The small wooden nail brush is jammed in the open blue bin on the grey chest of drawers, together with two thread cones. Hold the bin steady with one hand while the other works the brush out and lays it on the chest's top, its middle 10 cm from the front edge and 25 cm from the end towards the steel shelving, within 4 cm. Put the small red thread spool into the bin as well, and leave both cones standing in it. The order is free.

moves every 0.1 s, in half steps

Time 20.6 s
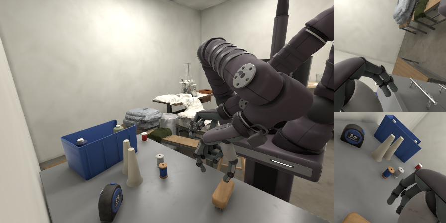C515 R528569346496600507419492559029t515510639i515573641m507535580r491532569l478532562e542488410 L528572402445583491541518411041t515486639i524430641m506430641r491468570l478468562e629465363

R428476615491496512500
R424484625491496512500
R421486627491494512500
R421488627491494512500
R421488627491494512500
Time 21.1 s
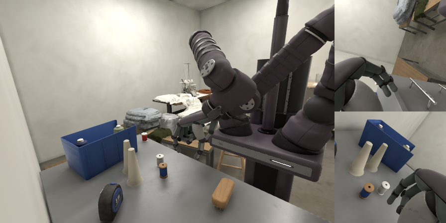C515 R512566369487599500418490556029t515510639i515573641m507535580r491532569l478532562e538474433 L528572402445583491541518411041t515486639i524430641m506430641r491468570l478468562e629465363

R422488628491496512500
R422488628491496512500
R421488627492496514500
R421488627492496514500
R421488627492496514500
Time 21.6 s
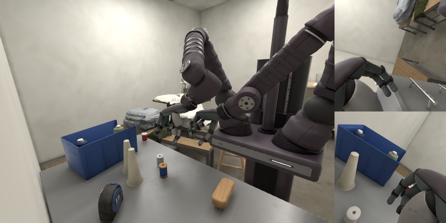C515 R495564392479598493417486554029t515510639i515573641m507535580r491532569l478532562e540466456 L528572402445583491541518411041t515486639i524430641m506430641r491468570l478468562e629465363

R422488626491496512500
R423488627491494512500
R422488626489494513500
R422488626489494513500
R425488622491496512500
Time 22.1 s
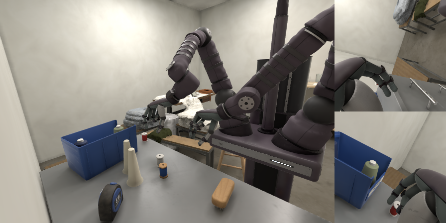C515 R479562416472595485416483552029t515510639i515573641m507535580r491532569l478532562e548462477 L528572403445583491541518411041t515486639i524430641m506430641r491468570l478468562e629465363

R432488611491496512500
R445490592494498510500
R459492570495498507500
R476494546497498506500
R487496526
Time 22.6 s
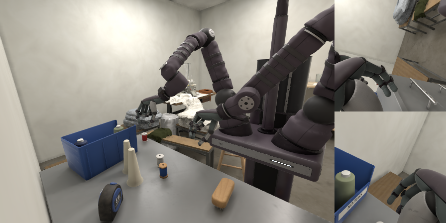C515 R469561431467592481416481551029t515510639i515573641m507535580r491532569l478532562e555462486 L528572403445583491541518411041t515486639i524430641m506430641r491468570l478468562e629465362

hold
hold
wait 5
R503496498
hold
hold
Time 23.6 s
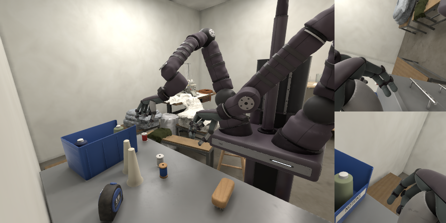C515 R469561432466592481416480551029t515510639i515573641m507535580r491532569l478532562e556462487 L528572403445583491541518411041t515486639i524430641m506430641r491468570l478468562e629465363

hold
R503510501
R503526501
R504554502
R504576502
R504584502
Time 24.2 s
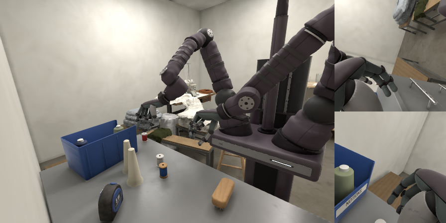C515 R469567432466592481416480551029t515510639i515573641m507535580r491532569l478532562e552462483 L528572403445583491541517411041t515486639i524430641m506430641r491468570l478468562e629465363

R504580500
R504560500
R504538500
R503520501
hold
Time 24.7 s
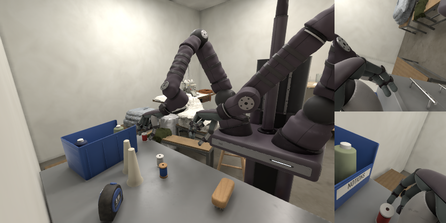C515 R469579432466592481416480551029t515510639i515573641m507535580r491532569l478532562e544464477 L528572403445583491541517411041t515486639i524430641m506430641r491468570l478468562e629465363

R503502501
hold
hold
Rt500511500i500488500
R504498500
Rt500509500i500488500
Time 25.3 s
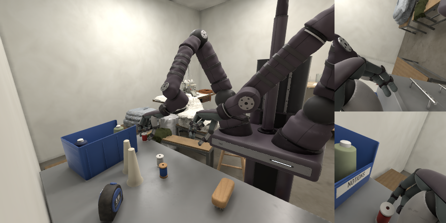C515 R469579432466592481416480551016t515518640i515564641m507535580r491532569l478532562e544464477 L528572403445583491541518411041t515486639i524430641m506430641r491468570l478468562e629465363

Rt500509500i500489500
Rt500509500i500494500
Rt500505500
Rt500502499i501494498m500500499l500500499
Rt500503499i501491497m500500496r500501496l500500497
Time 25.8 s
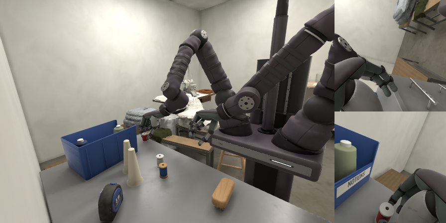C515 R469579432466592481416480551004t515526640i515556641m507535580r491532569l478532562e544464477 L528572403445583491541518411041t515486639i524430641m506430641r491468570l478468562e629465363

Rt501501499i501494498
Rt501504499m500500496l500501497
Rm500500496r500501497l500501497
R502496499t500505499i500496499m500500496r500501497l500501497
R503490498m500500497r500501497
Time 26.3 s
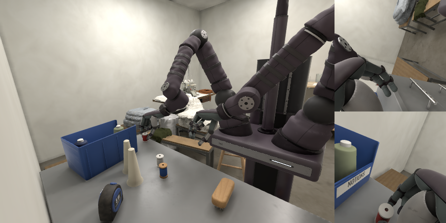C515 R469579432466592481416480551004t515525639i515553640m507535573r491534564l478533557e544464477 L528572403445583491541518411041t515486639i524430641m506430641r491468570l478468562e629465363

R503480498m500501498l500501498
R503462501t501505499i501495498m500501498
R503446501r500500499
R503434501t501506499
R503432501m500500499
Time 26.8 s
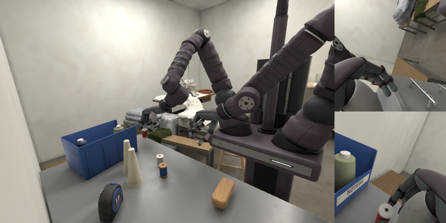C515 R469572432466592481417480551004t515525639i515553640m507536570r491534561l478534555e549463481 L528572403445583491541518411041t515486639i524430641m506430641r491468570l478468562e629465363

R503442501r500501499
R503456501l500501499
R503472501m500500499
Ri500494499r500500499
hold
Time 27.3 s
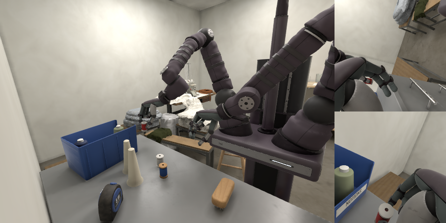C515 R469564432466592481417480551004t515526639i515553641m507536569r491535560l478535554e554462485 L528572403445583491541518411041t515486639i524430641m506430641r491468570l478468562e629465363

Rt501506499i501494498
hold
hold
R496490493
R488478486501500497500
